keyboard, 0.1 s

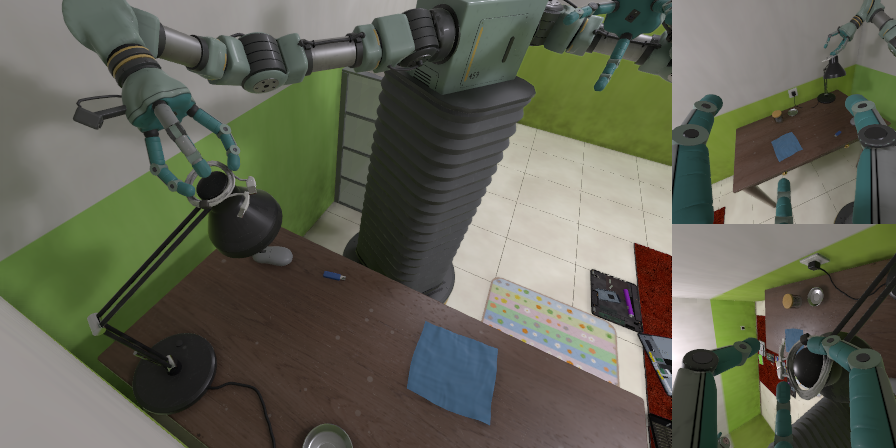R -168 297 380, 57 63 -52, -18 72 67, 64, tips 0 -39 147, 35 18 146, -37 20 147. L 501 180 648, -65 29 -70, -76 -26 59, 142, tips 0 82 147, 71 -41 147, -71 -41 147. Camera 773, 3 72 69, 100 -5 0

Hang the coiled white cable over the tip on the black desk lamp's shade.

R> f1 s1 z8 index 0 1 0 middle 2 0 0
